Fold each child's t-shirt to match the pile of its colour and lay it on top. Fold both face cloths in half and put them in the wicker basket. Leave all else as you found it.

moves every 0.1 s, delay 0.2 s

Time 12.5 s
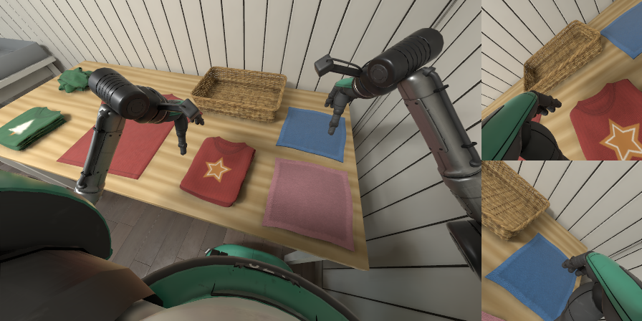C556 R560581339501600500525500597096t515488623i521606624m504606625r487607622l472604602e597575254 L461587327501600500475500403096t515512623i521394624m504394625r487393622l472396602e405593260 E515549

hold
E510498
E535492
E569484
E599477
E616473
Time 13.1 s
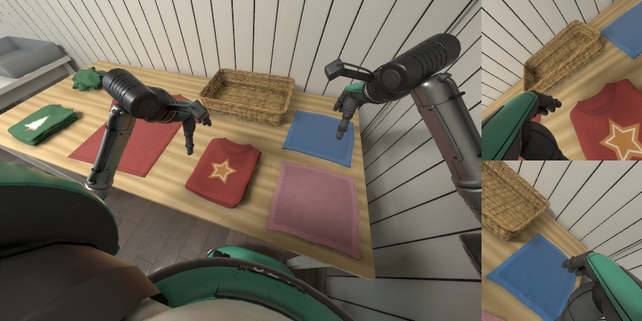C554 R573582330501600500536500593096t515488623i521606624m504606625r487607622l472604602e599576241 L473588331501600500464500407096t515512623i521394624m504394625r487393622l472396602e410593271 E521548

E614473
E593478
E558486
hold
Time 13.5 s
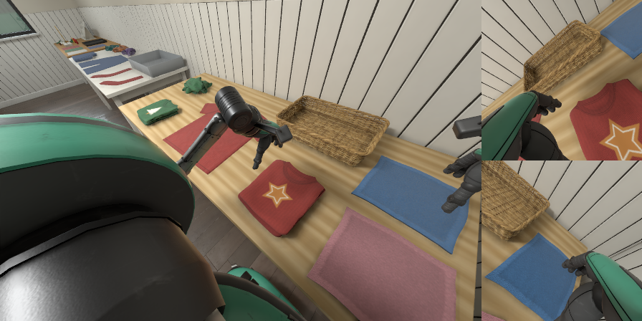C546 R611585284501600500575500566096t515488623i521606624m504606625r487607622l472604602e594579193 L523591330501600500425500433096t515512623i521394624m504394625r487393622l472396602e439596306 E549541

hold
hold
hold
hold
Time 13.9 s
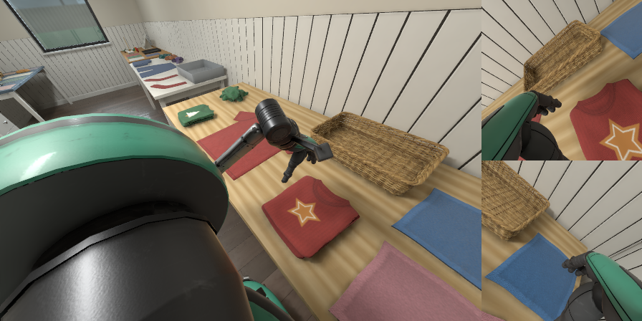C544 R616585272501600500581500559096t515488623i521606624m504606625r487607622l472604602e590580183 L533592327501600500419500441096t515512623i521394624m504394625r487393622l472396602e447597311 E554540

hold
E498501
E483504
E455510
E420517
E390523
E370527
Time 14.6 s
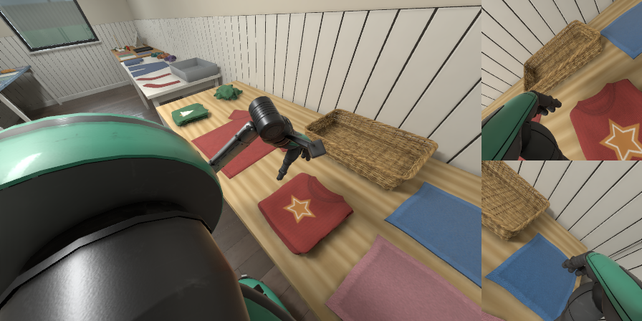C546 R611585284501600500574500567096t515488623i521606624m504606625r487607622l472604602e594579193 L522591330501600500426500433096t515512623i521394624m504394625r487393622l472396602e438596305 E548541

E364529
E374527
E398522
E433514
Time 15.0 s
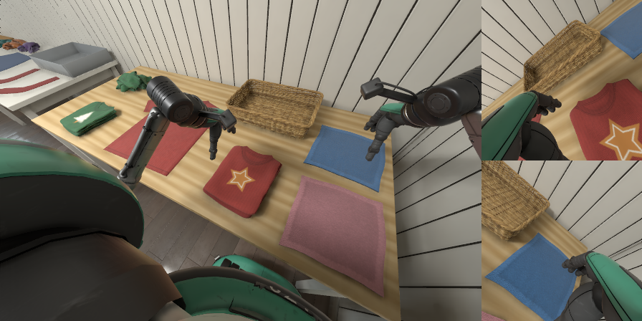C554 R565581335501600500529500596096t515488623i521606624m504606625r487607622l472604602e598576249 L465588329501600500471500404096t515512623i521394624m504394625r487393622l472396602e407593264 E517548

hold
hold
hold
hold
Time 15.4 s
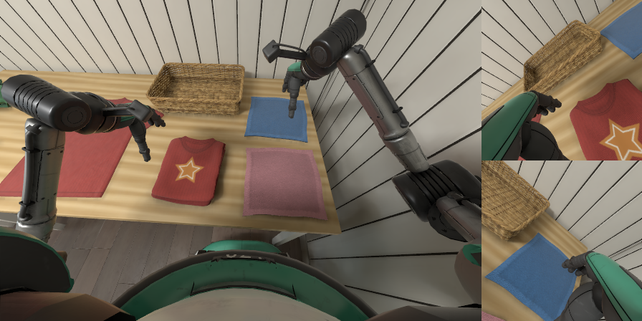C558 R531580351501600500501500600096t515488623i521606624m504606625r487607622l472604602e588574277 L438587316501600500500500400096t515512623i521394624m504394625r487393622l472396602e400592237 E500551

hold
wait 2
B500502500
B500506500
B499511500
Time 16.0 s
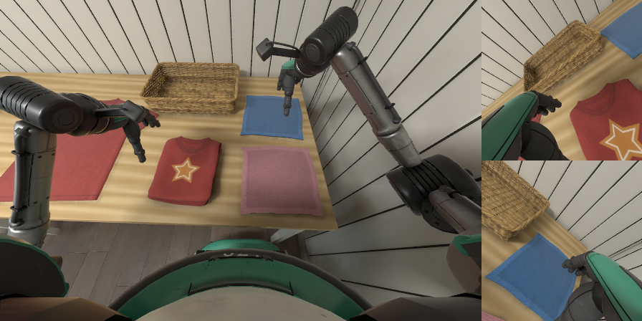C558 R530580351501600500500500600096t515488623i521606624m504606625r487607622l472604602e587574278 L437587315501600500501500400096t515512623i521394624m504394625r487393622l472396602e400592236 E500552

B499516500
B499521500
B499526500
B498531500
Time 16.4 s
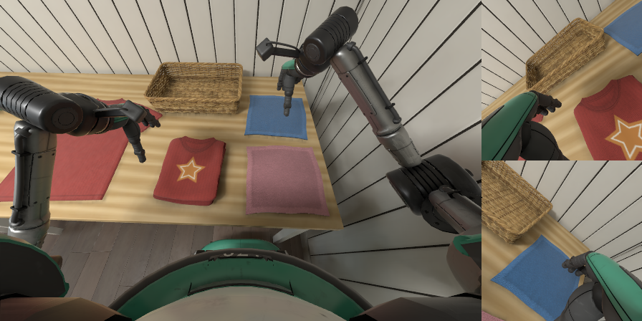C558 R530580351501600500500500600096t515488623i521606624m504606625r487607622l472604602e587574278 L437586315500600500501500400096t515512623i521394624m504394625r487393622l472396602e400592236 E500552

L499500500 B498535500
B498539500
B497543500
B497547500
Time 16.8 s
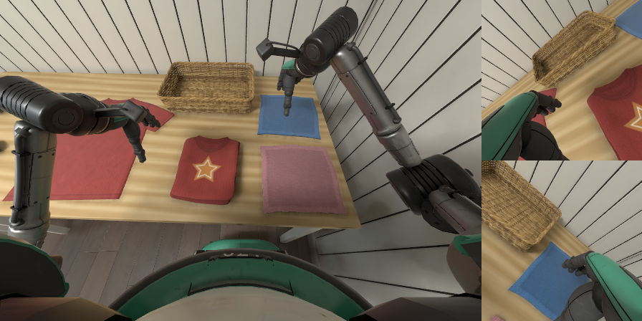C558 R530580351501600500500500600096t515488623i521606624m504606625r487607622l472604602e587574278 L437586315500600500501500400096t515512623i521394624m504394625r487393622l472396602e400592236 E500552

B497550500
B497552500
B497555501
B497557501
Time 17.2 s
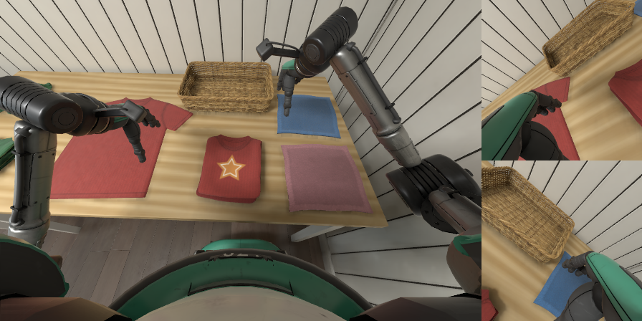C558 R530580351501600500500500600096t515488623i521606624m504606625r487607622l472604602e587574278 L437587315501600500501500400096t515512623i521394624m504394625r487393622l472396602e400592236 E500552

B497559500
B496561500
B496562500
B496561500
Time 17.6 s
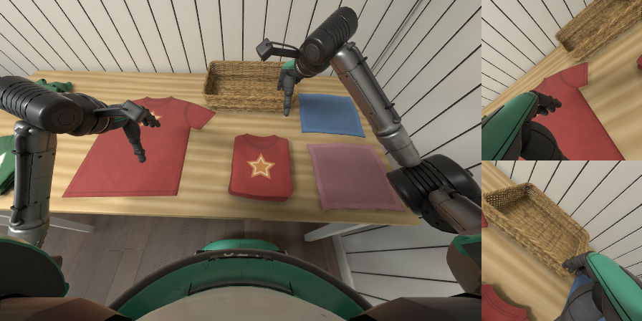C558 R530580351501600500500500600096t515488623i521606624m504606625r487607622l472604602e587574278 L437587315501600500501500400096t515512623i521394624m504394625r487393622l472396602e400592236 E500552

B497561500
B497561500
B497560500
B497558500
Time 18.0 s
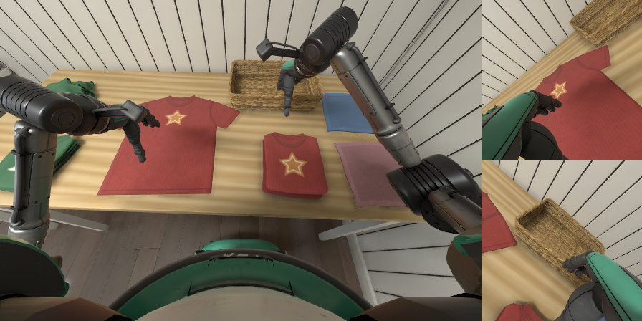C558 R530580351501600500500500600096t515488623i521606624m504606625r487607622l472604602e587574278 L437587315501600500501500400096t515512623i521394624m504394625r487393622l472396602e400592236 E500552

B497556501
B496554501
B496552500
B497549500
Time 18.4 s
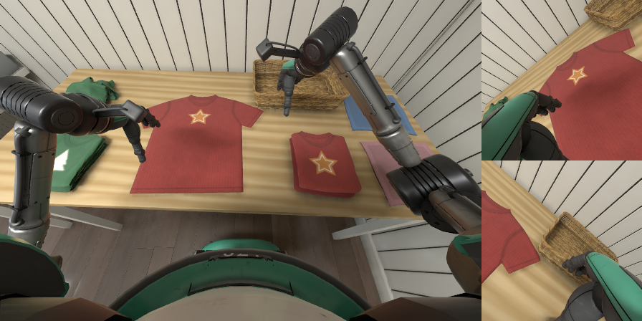C558 R530580351501600500500500600096t515488623i521606624m504606625r487607622l472604602e587574278 L437587315501600500501500400096t515512623i521394624m504394625r487393622l472396602e400592236 E500552

B498545500
B498542500
B498538500
B498533500
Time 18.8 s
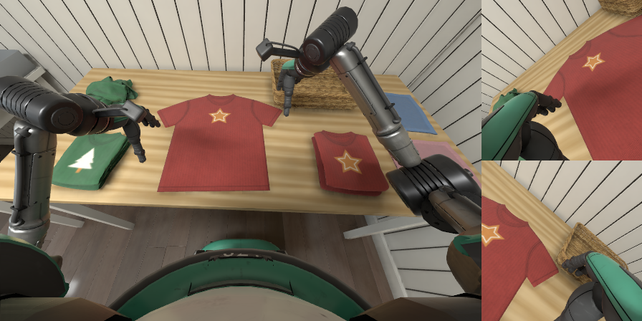C558 R531580351501600500500500600096t515488623i521606624m504606625r487607622l472604602e587574278 L437587315501600500501500400096t515512623i521394624m504394625r487393622l472396602e400592236 E500552

R501499499 B498528500
B499524500
B499519500
B499514500
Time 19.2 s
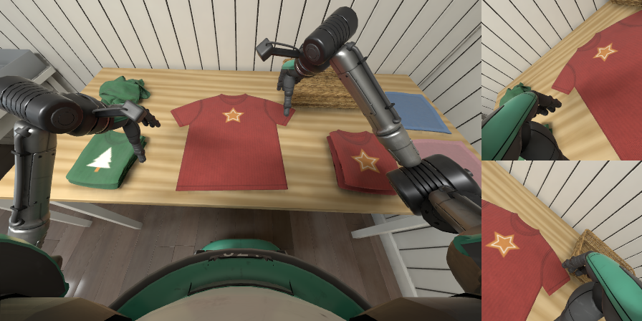C558 R531580351501600500500500600096t515488623i521606624m504606625r487607622l472604602e587574278 L437587315501600501501501400096t515512623i521394624m504394625r487393622l472396602e400592236 E500552

B499509500
hold
hold
hold
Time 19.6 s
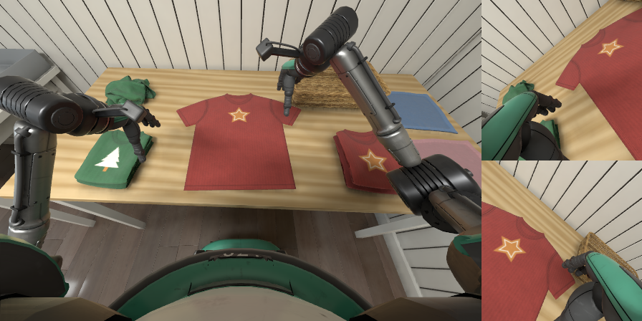C558 R531580351501600500500500600096t515488623i521606624m504606625r487607622l472604602e588574278 L437587315501600500501500400096t515512623i521394624m504394625r487393622l472396602e401592236 E500552

hold
hold
hold
hold
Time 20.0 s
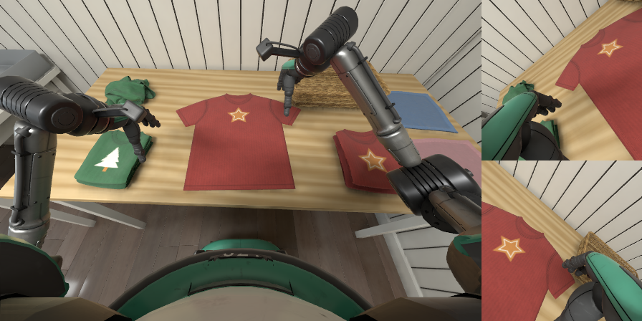C558 R530580351501600500500500600096t515488623i521606624m504606625r487607622l472604602e587574278 L437587315501600500501500400096t515512623i521394624m504394625r487393622l472396602e400592236 E500552

hold
hold
B501500494
B502500482
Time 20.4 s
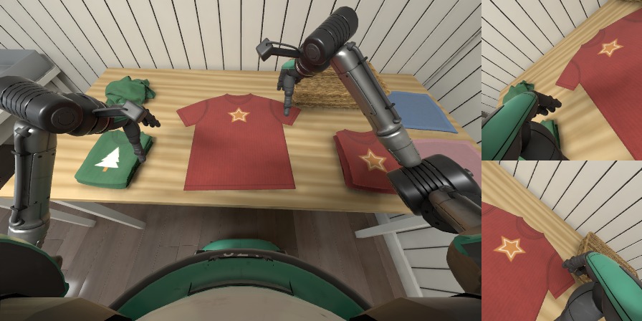C558 R530580351501600500500500600096t515488623i521606624m504606625r487607622l472604602e587574278 L437587315501600500501500400096t515512623i521394624m504394625r487393622l472396602e400592236 E500552

B503500468
B505500456
B506500445
B507500436
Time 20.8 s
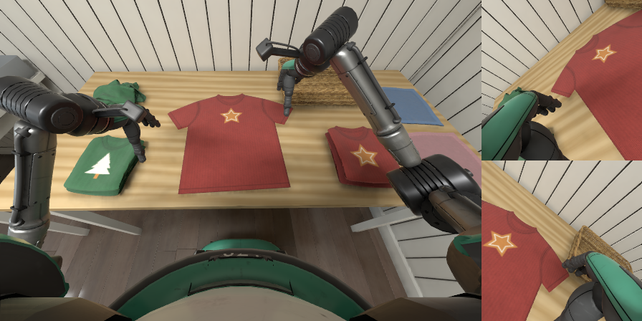C558 R530580351501600500500500600096t515488623i521606624m504606625r487607622l472604602e587574278 L437587315501600501501501400096t515512623i521394624m504394625r487393622l472396602e400592236 E500552

B508500430
B509500426
B508499425
B508499427
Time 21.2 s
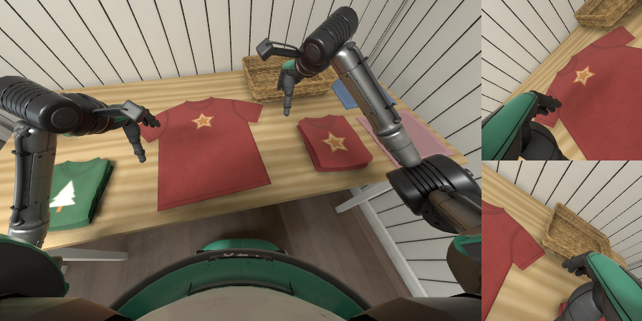C558 R530580351501600500500500600096t515488623i521606624m504606625r487607622l472604602e587574278 L437587315501600500501500400096t515512623i521394624m504394625r487393622l472396602e400592236 E500552

B508500432
B507500439
B505500449
B504500460
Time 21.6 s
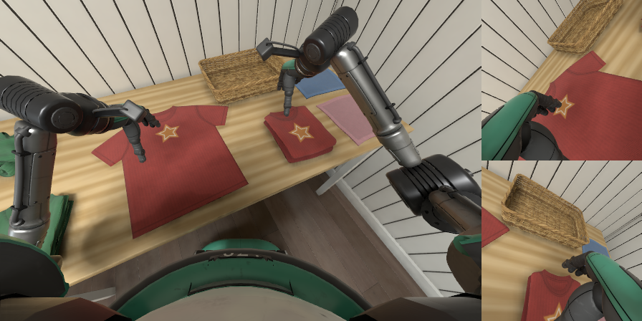C558 R530580351501600500500500600096t515488623i521606624m504606625r487607622l472604602e587574278 L437587315501600500501500400096t515512623i521394624m504394625r487393622l472396602e400592236 E500552

B503500473
B502500487
hold
hold
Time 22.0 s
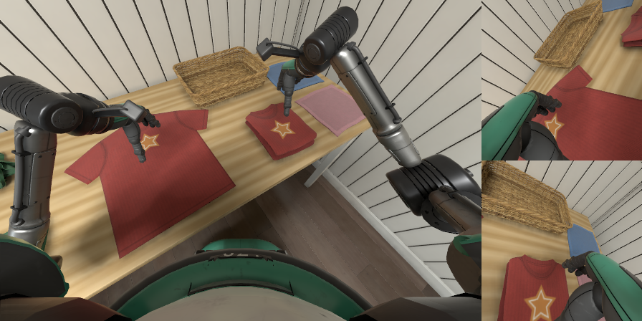C558 R530580351501600500500500600096t515488623i521606624m504606625r487607622l472604602e587574278 L437587315500600500501500400096t515512623i521394624m504394625r487393622l472396602e400592236 E500552

hold
hold
hold
E504501
E524503
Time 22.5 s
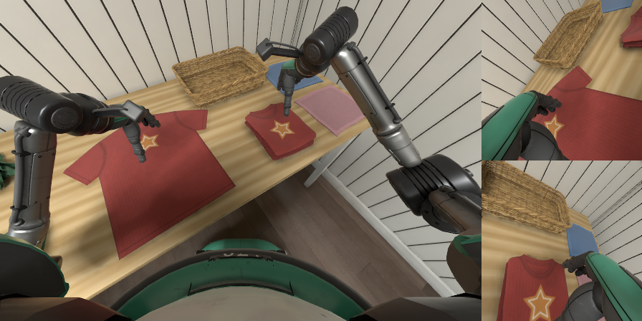C558 R530580351501600500500500600096t515488623i521606624m504606625r487607622l472604602e587574278 L437587315501600500501500400096t515512623i521394624m504394625r487393622l472396602e400592236 E500552

E554506
E581508
E590510
E577508
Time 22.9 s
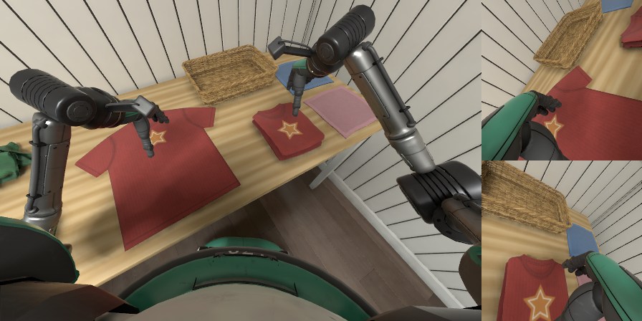C559 R546580346501600500513500599096t515488623i521606624m504606625r487607622l472604602e593574266 L449586323501600500488500401096t515512623i521394624m504394625r487393622l472396602e402592249 E507552

E548505
hold
hold
hold
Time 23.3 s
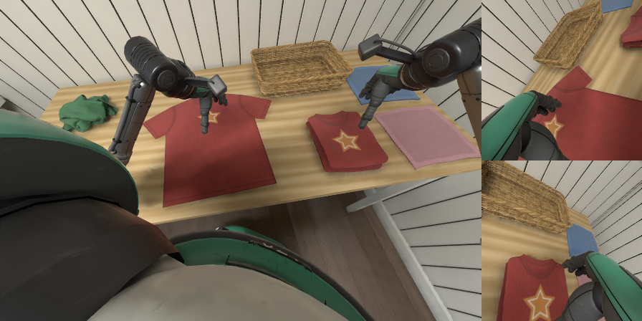C560 R579579327501600500542500591096t515488623i521606624m504606625r487607622l472604602e600574237 L479586334501600500459500409096t515512623i521394624m504394625r487393622l472396602e412591277 E525554

hold
hold
hold
R492501498500493500500t500502500i500499500r500499500l500499500 L497501503501503500500t500498500i500501500r500501500l500501500
R485502496500486500500t500506502i500497501m500498500r500498500l500498501 L494501507501507501500t500494502i500503501m500502500r500503500l500502501
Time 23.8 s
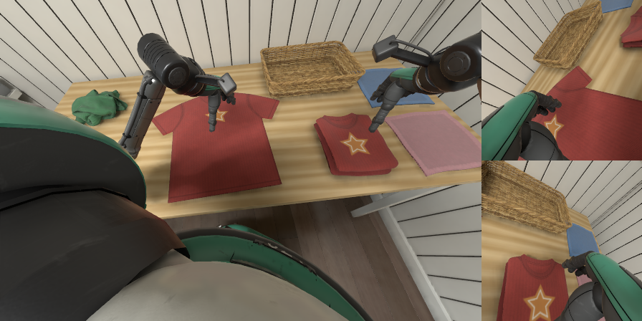C560 R580579326501600500543500590096t515488623i521606624m504606625r487607622l472604602e600574235 L481586334501600500457500410096t515512623i521394624m504394625r487393622l472396602e413591279 E526554

R479502495500483500500t500503501m500497500r500498500 L492502510501508501500t500497501m500503500
R476503494500483500500m500497500r500497500l500499501 L491503511502508501500m500503500r500503500l500501501
R473504494500482500500m500498500r500498500l500498501 L489503513502508501500m500502500r500501500l500502501
R470504493500483501500t500501500i500498500m500498500r500498500l501500500 L488502514502508501500t500499500i500502500m500503500r500502500l501500500
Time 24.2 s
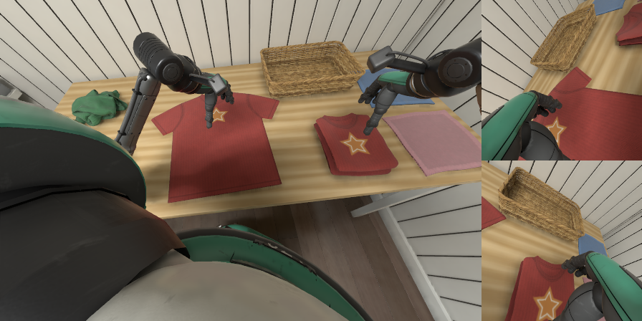C560 R572581324501600500521500598096t515492624i521603625m504604625r488604622l472603603e600575233 L478587338499600502448502415096t515508624i521397625m504396625r488396622l472397603e410590277 E526554

R467503492500483501500t500504501i500497501m500499500l500499501 L487503515502508501500t500496501i500503501m500501500l500501501
R465504492500483500500t500502500i500498500m500498500r500498500l500502499 L486504516502508501500t500498500i500502500m500502500r500502500l500498499
R462504492500483500500t500503501i500498500l500498501 L485504518501508501500t500497500i500502500r500502500l500502501
R460504491500483501500t500507502i500495501m500498501r500497500l500498501 L484504519501508501500t500493502i500505501m500503501r500503500l500503501
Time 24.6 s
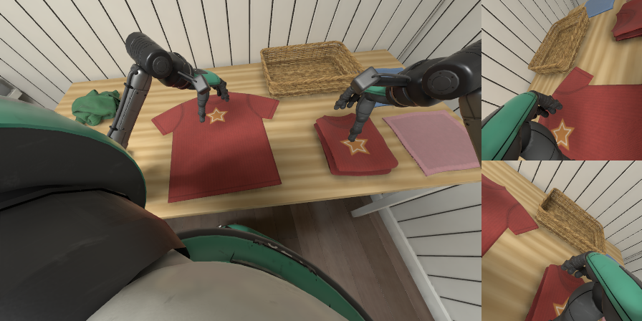C560 R558582320501600500495500600093t515494625i521601626m504602625r488602622l472602604e598577233 L472588345498600505437503422092t515506625i521399626m504398625r488398622l472398604e407588276 E526554

R459505491500483501500t500501500i500502499m500497500l500498501 L484503519502508501500t499500500i500498499m500502500r500502500
R458505491500483501500t500500499m500496500r500497500l500499501 L484504519502508501500t500500499m500503500r500502500l500501501
R457505490500483501500i500506498 L483504520502507501500i500494498
R456505489500483500500t500500499i500505498m500498500r500498500l500499500 L482505521502507501500i500495498m500503500r500503500l499499500
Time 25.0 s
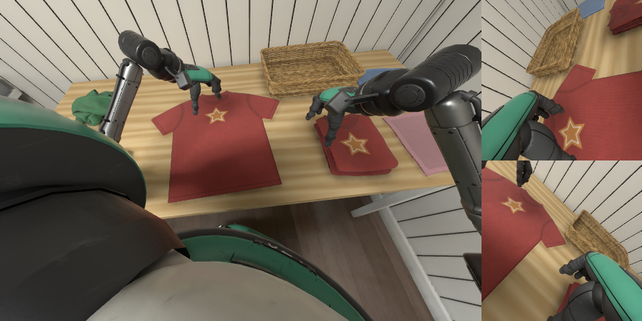C560 R540585316501600500470500595084t515497625i521594627m504598625r488599622l473598606e594579236 L465590353497600507428503430085t515504625i521406627m504402625r488401622l473404607e405586277 E526554

R455506489500483500500i500505498 L483505521502508501500t500499499m500502500r500502500
R454506490500483501500t500502500m500498500r500498500 L483505521502508502500t500498500m500503500r500503500l500502501
R455506490500483501500t500508501m500498500r500498500l500499501 L483505521502508502500t500492501
R455506489500483501500t500502500i501507498r500498500l500498501 L483505521502508501500t500498500i500493498r500502500
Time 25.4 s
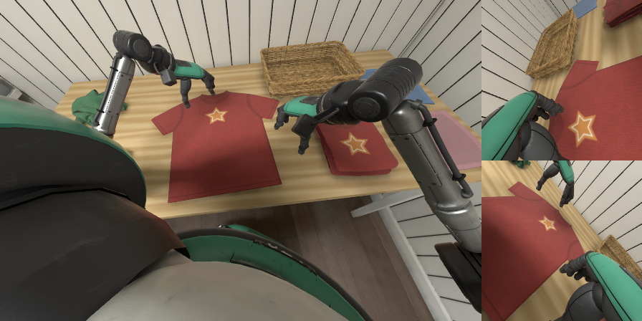C560 R521588312501600500446501584083t515498624i520595627m504596625r488597622l473597606e588581242 L457592362496599510421503439082t515502624i521405627m504404625r488404621l472404607e404583280 E526554

R456507489501483501500t500501500i501501498m500498500r500498500 L484505520502508501500i500498498m500501500l500501500
R456507489501483501500t500500499i500497498m500497500r500497500 L484506519502508501500t499500500i501503498m500503500r500502500l500502501
R457507489500483500500i500494499l500499501 L485506519502508501500t500499500i501506499m500502500r500502500
R458507490500483500500t500508500i500502500m500497500r500498500l500498501 L486506519502508501500t500492500i500497500m500502500r500502500
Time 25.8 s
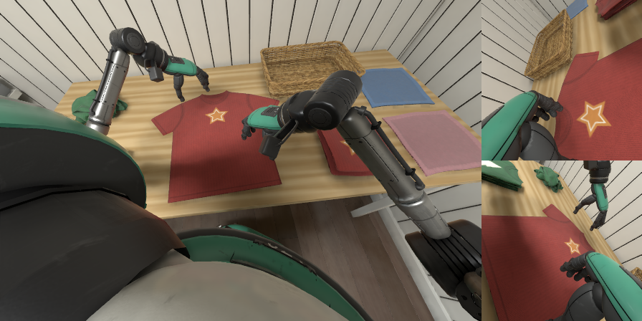C560 R502591307500600500426500568079t515501625i521595626m504594625r488594622l473595607e580583247 L450595371496599513414503450079t515499624i521405626m504407625r488406621l472406607e403580284 E526554

R461507491500483501500t500501500i500499500r500498500 L487506518502507501500t500499500i500501500m500502500r500502500
R462507490500483501500t500504501i500497500m500499500r500497500l500498501 L488506517502507501500t500498500i500503500m500501500r500503500l500502501
R464508490500483501500t500508500i500493500m500498500 L489506515502508501500t500491500i500510500m500503500
R466508491500483501500t500501500i500500499m500497500r500498500l500498501 L490506514502508501500t500499500i500499500m500503500r500503500l500503501
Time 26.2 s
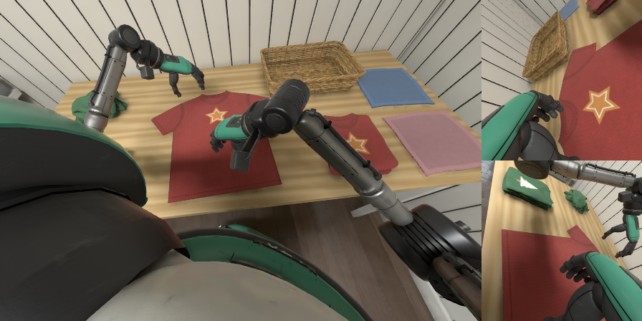C560 R484594303501600500411501546072t515505625i521592626m504591625r488591622l473593608e570582253 L445598379496599516408503460072t515496625i521408626m504409625r488409621l472407608e404577289 E526554

R469508492501483501500i500501500m500499500l500498501e483495511 L492506513502508501500t500501500i500502500
R471508492501483501500t500504500i500497500m500497500r500498500l500497501e490487515 L493507511502508502500t500498500m500502500r500503500l500502501
R475508492500483501500t500499500i500497500m500498500e493483516 L495507509501508502500t500500499i500499500m500502500
R478508492500484500500t500502500i500499500m500499500r500497500l500498500e493484515 L496507508501507501500i500502500m500502500l500502500
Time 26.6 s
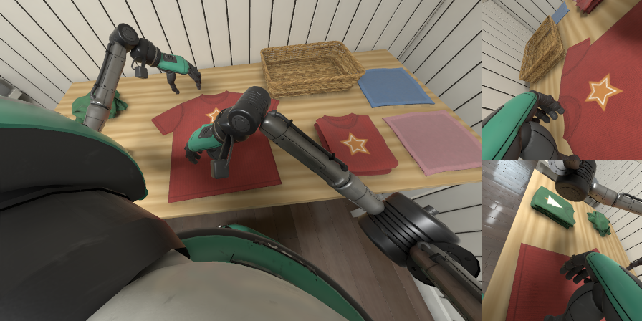C560 R470598299500600500402500522067t515508625i521590626m504589625r488589622l473590609e563579258 L441601385497598519404502472066t515493625i521411626m504412625r488412621l472410609e405575294 E526554

R482509493500484501500t500509499i500496500m500496499l500499500e493485513 L498508507501505501500t500501500
R485509494500484501500t500499500i500501500m499500500l500499500e494486512 L499510506i500502499m500501500r500501500
R489510495500489501500t500503500i500497500m500498500e496487509 L499510505500502500500i500502500
R491512495500495500500t500495500r500499500l500499500e498489507 L500513504500502500500t500495500i500499500m500501500r500501500l499498499
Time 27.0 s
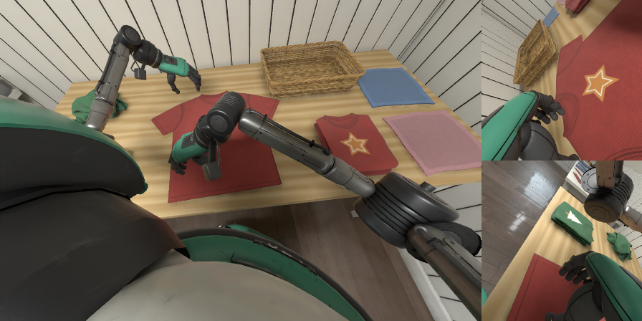C560 R462602296500600500400500497057t515514624i521586626m504585625r488586622l473588609e560572264 L440605389497598520402501480064t515492624i521413626m504414625r488413621l473415610e408573297 E526554

R492513495500498500500e499490506 L500513505t500490500i500502500m500502500
R492515494500498500500t500498500m500499500r500499500l500499500e499493505 L500514505500501500500t500499500i500499500m500501500r500501500l499498499
R493516495500498500500t500499500i500499500e497499502 L499513504500502501500t500497500i500503500m500503500
R494517496500498501500i500498500m500499500r500499500l500499500e495504498 L499513504t500504500m500501500r500502500
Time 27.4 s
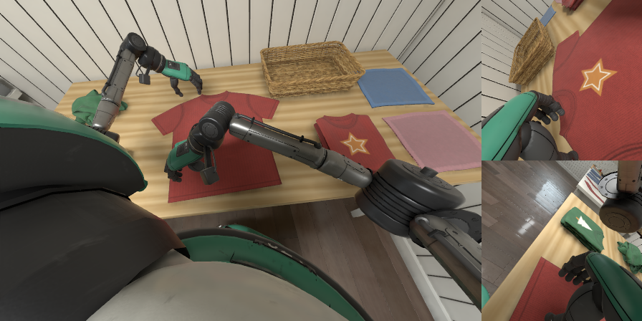C560 R458608294500600500400500491060t515510624i521585626m504585625r488585622l473587609e559568267 L439611391497598520402501482056t515486624i521414626m504415625r488414621l473417611e410574299 E526554

R494516496500498501500t500505500 L499512503500501500500
R495514496501497500500t500501500m500499500r500498500 L500511502500501500500i500502500m500501500l499497499
R496513496t500504500i500499500m500499500 L500510502500502501500t500501500
R497510497500498500500t500498500 L500508503
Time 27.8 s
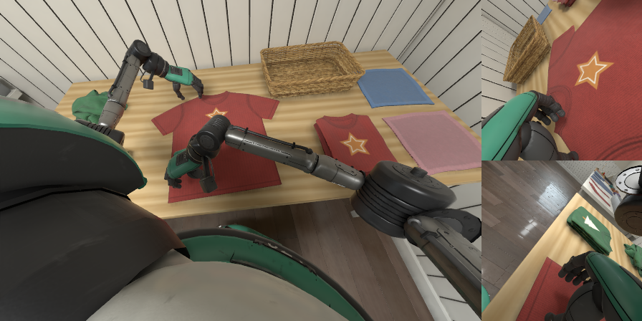C560 R456616292500600500401500487057t515512624i521583626m504584625r488584622l473586609e556570266 L439617392497598520401500484058t515489624i521416626m504417626r488416621l473417611e412574300 E526554

R498505498
hold
Rt500499500
hold
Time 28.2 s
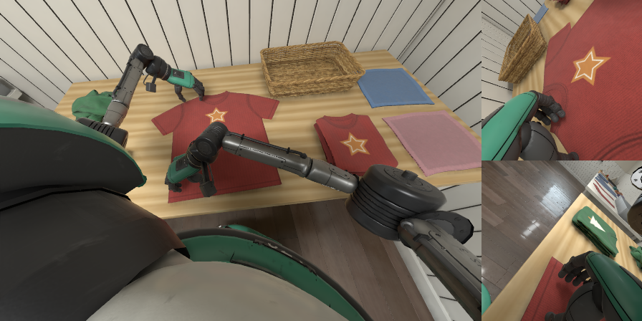C560 R455618292500600500401500486058t515511624i521583626m504583625r488583622l473586609e555571266 L439619393497598520401500485057t515489624i521417626m504417626r488416621l473418611e413574301 E526554

hold
R500501500 L500501500501500499500
R500503500 L499503499
R500505500 L500505499500500499500
R500505500500500501500 L500505499
R500505500 L500506499500501499500
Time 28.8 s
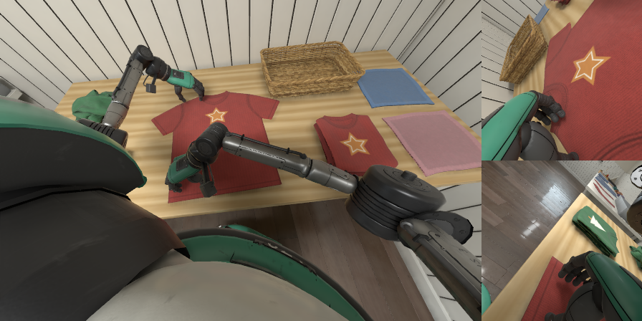C560 R455619292500600500401500486058t515511624i521583626m504583625r488583622l473586609e555572266 L439620393498598521401501485057t515489624i521417626m504417626r488416621l473418611e413575300 E526554

R500505500 L500506499500501498500
R500505500 L500505499
R500504499 L500503499
L500502499
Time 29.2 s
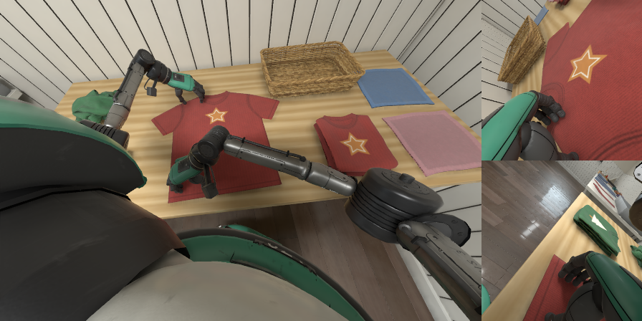C560 R455622292499600500401499486058t515511624i521583626m504583625r488583622l473586609e555573265 L439622393500598521401503486057t515489624i521417626m504417626r488416621l473418611e414575300 E526554

L500502499500500500500
hold
hold
R500501500
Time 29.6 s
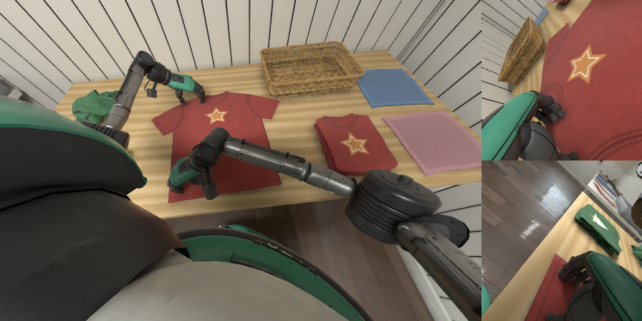C560 R455623292499600500401499486058t515510624i521583626m504583625r488583622l473586609e555573265 L439622393500598521401503486057t515489624i521417626m504417626r488416621l473418611e414576300 E526554

R500502500t500502500i500498500m500497500r500498500l500497500 Lt501498500i500502500m500502500r500503500l499494498
R501502500t501507500i500497500m500498500r500494500l500494500 L501502500t501494500r500507500l499500498
R502502501t501516498i500493499m500496499 L502502500t501486499i500507499m500504499l499504498
R502502501500500501500t502527495i500487498m500493498r499496500l500496500 L502502500t502475496i500513499m500507499
R502502501t503532492i500483497m500490498r499496500l500496500 L502502500t503469492i500518497m500510498r500504500l500505499
R502501500t502521495m500491499r500494500l500494500 Lt502478494m500510499r500507500l500506500
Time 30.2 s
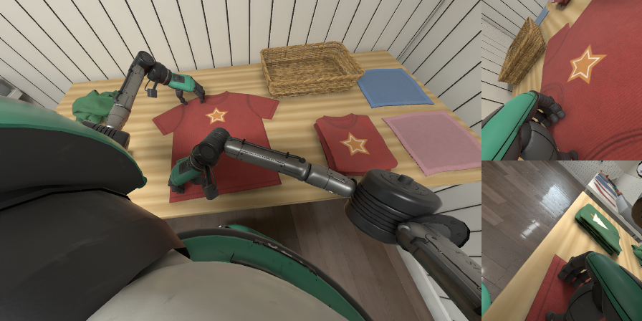C560 R456623292500600500401500485045t515519624i521577625m504580625r488578622l473580609e555573265 L440622393500598521401503486045t515481624i520421625m504421625r488422621l472420609e414576300 E526554

Rt500505500i500494500m500493501r500492500l500492500 L501501501500500500500t500492498m500507499r499507500l500507500
R502500500t499494503m500495501r500491500l500491500 L502500501t499505502i500500501m500502500r499504500l500504500
Rt499492503i500501501r500493500 L502500500t498514505i500495502m500498501r499500500l501500500
R502500501t499491503i500502501m500500501r500498500l500498500 L502500500t498519505i501492502m500497501r500498500l500498500
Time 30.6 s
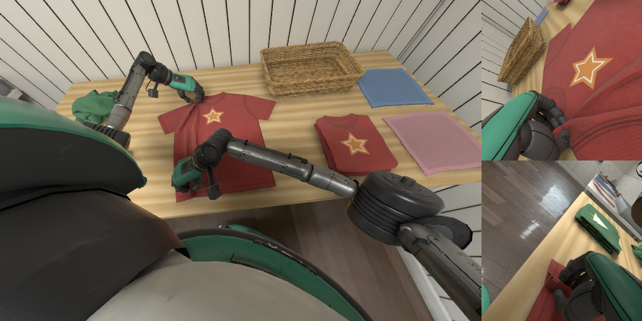C560 R456623292499600500401499485009t517542619i521563623m504569624r487571622l473572609e557574264 L440623393501598521401503486008t517457619i520436623m504432624r487429621l472428609e414576300 E526554

R502500501t499490503i500504501r500502500l500502500 L502501500t499513504i501495502m500499502r501500500l500500501
R503500501t499488503i500505502m500502501r500504500l500504500 L502501500i501496502m500501501l500501500
Rt499492502i500503501m500499500r500501500l500501500 L502502500t500500501i500499501r500503500l500503500
R502501500t500494501 L503502501t500495499i500501500r500506500l500506500
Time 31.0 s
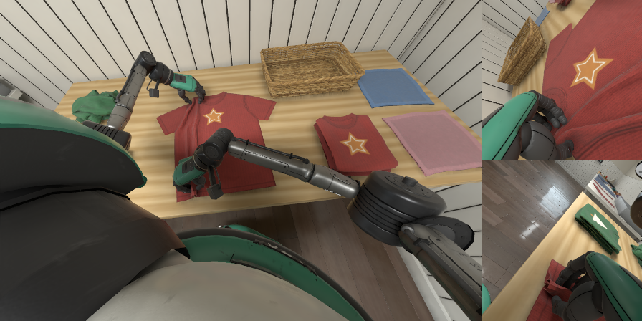C560 R457623292498600500401498485021t515532623i521566625m504568625r487568622l473569609e557574264 L441622393501598521401504486029t515475624i521432625m504429625r488429621l472427610e415576300 E526554

R503502500t500499501i500497500m500497500r500497500l500497500 Lt501487497i500504499m500503499r500506500l500506500
R503502501t500502500m500499500r500494500l500494500 L502502501t502480494i500508498m500505498
R503502501t501511497i500493498m500498499 L502502500t502477492i500511497m500507498r500502500
Rt502521493i500488496m500494498r500496500l500496500 L502502500t503477490i499513496m500508498r500502500l500501500
